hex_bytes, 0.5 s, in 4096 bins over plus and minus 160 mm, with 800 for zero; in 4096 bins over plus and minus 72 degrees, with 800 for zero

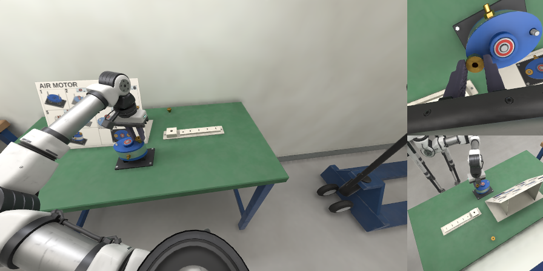R -264 412 426, 0 100 0, -100 0 8, 26. Camera 545, 0 69 73, 100 0 0

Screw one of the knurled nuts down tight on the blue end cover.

7FF8017FA80280C613A0B
